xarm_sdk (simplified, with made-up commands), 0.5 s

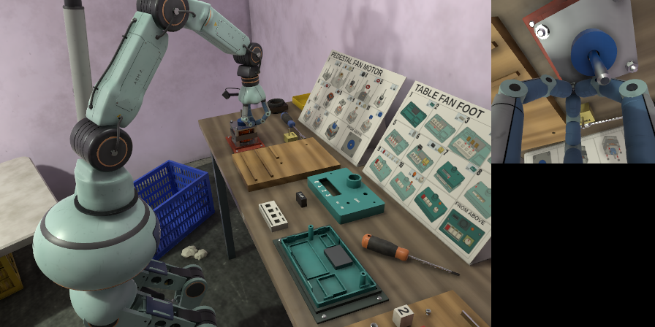R 442 244 85, 1 0 -100, 81 58 1, 5, tips 0 -10 134, 10 6 134, -9 5 134. Base. Camera 107 -934 633, 20 84 -50, 95 -29 -9
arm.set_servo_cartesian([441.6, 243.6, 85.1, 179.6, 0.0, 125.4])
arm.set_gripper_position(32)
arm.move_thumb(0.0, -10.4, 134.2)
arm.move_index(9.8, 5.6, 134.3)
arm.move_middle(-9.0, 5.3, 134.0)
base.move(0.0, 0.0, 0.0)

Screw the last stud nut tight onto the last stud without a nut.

arm.set_servo_cartesian([441.6, 243.8, 83.9, 179.7, 0.1, 80.3])
arm.set_gripper_position(0)
arm.move_thumb(0.0, -9.7, 133.3)
arm.move_index(8.5, 5.3, 133.6)
arm.move_middle(-8.4, 5.1, 133.1)
base.move(0.0, 0.1, 0.0)
